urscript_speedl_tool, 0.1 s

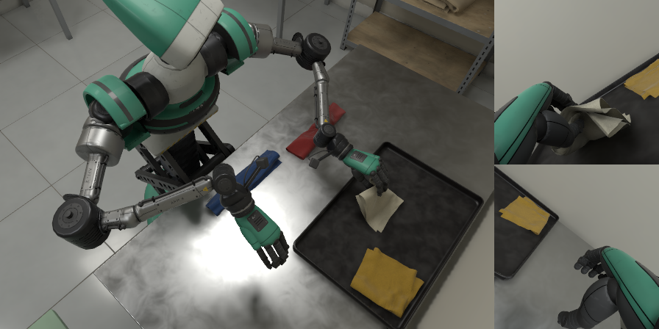R 49 867 366, 6 100 -6, 73 -9 -68, 73, tips 15 3 124, 21 90 125, 4 91 125, -12 91 122, -27 89 109. L 378 963 576, 49 77 -42, -60 64 48, 0, tips 16 -46 121, 20 -60 125, 4 -59 125, -13 -54 122, -28 -56 109. Base. Camera 1042, 0 82 57, 100 0 0

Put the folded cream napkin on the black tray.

speedl(in_tool([0.000, 0.000, 0.000, 0.00, 0.00, 0.00]), a=5) # right
rq_move(61) # right
set_thumb([0.000, 0.000, 0.000]) # right
set_index([0.000, 0.000, 0.000]) # right
set_middle([0.000, 0.000, 0.000]) # right
set_ring([0.000, 0.000, 0.000]) # right
set_little([0.000, 0.000, 0.000]) # right
speedl(in_tool([-0.004, 0.049, 0.013, -0.12, -0.01, 0.00]), a=5) # left
rq_move(255) # left
set_thumb([0.000, 0.000, 0.000]) # left
set_index([0.000, 0.000, 0.000]) # left
set_middle([0.000, 0.000, 0.000]) # left
set_ring([0.000, 0.000, 0.000]) # left
set_little([0.000, 0.000, 0.000]) # left
set_base([0.000, 0.000, 0.00])
